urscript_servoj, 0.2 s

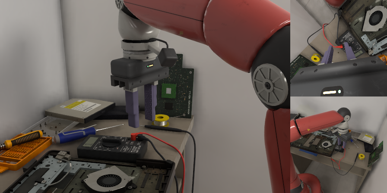R joints -81 8 -81 85 7 94 -18, 449 56 827, 0 -1 -100, -32 95 -1, 36. Torso joints 178. Camera -128 364 1081, 83 -46 -31, -49 -87 -2
servoj([-1.4139, 0.1348, -1.4220, 1.4784, 0.1289, 1.6409, -0.3191])
rq_move(171)
set_torso([0.178])

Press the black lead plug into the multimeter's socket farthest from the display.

servoj([-1.4670, 0.0789, -1.4349, 1.4097, 0.0821, 1.7224, -0.2768])
rq_move(162)
